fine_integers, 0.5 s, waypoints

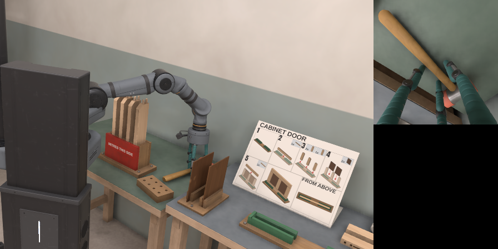R 434 -449 739, -10 -4 -99, 67 74 -9, 60. Base. Camera -1057 -493 1503, 94 7 -34, 12 -99 12
43449,-44945,73875,-11113,-28564,1097,5965,0,0,0

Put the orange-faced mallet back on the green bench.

43156,-44818,77613,-11112,-28562,1093,8969,0,-4,2
